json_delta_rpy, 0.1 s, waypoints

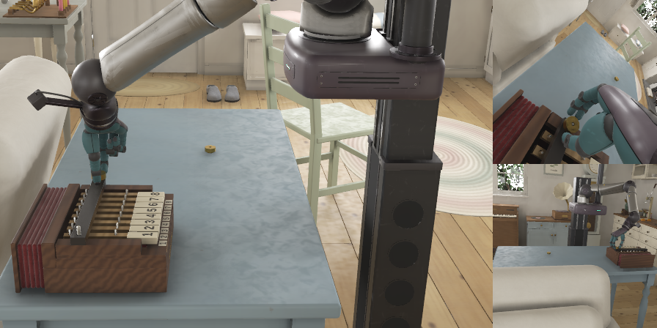R 513 116 902, 0 0 -100, 5 -100 0, 29, tips 16 24 124, 25 67 125, 6 68 124, -10 43 56, -22 42 51. Base. Camera 296 1425 1431, -4 -93 -36, -100 4 2

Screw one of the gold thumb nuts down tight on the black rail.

{"arm": {"position": {"x": 0.0, "y": 0.6, "z": 0.5}, "rotation": {"roll": -0.3, "pitch": 0.1, "yaw": 25.2}, "grip": 0.32, "thumb": {"thumb_x": 0.2, "thumb_y": -0.6, "thumb_z": 0.0}, "index": {"index_x": -0.2, "index_y": 2.3, "index_z": -0.1}, "middle": {"middle_x": 0.0, "middle_y": -0.4, "middle_z": 0.0}, "ring": {"ring_x": 0.0, "ring_y": -1.5, "ring_z": 4.0}, "little": {"little_x": 0.5, "little_y": -2.0, "little_z": 2.0}}}
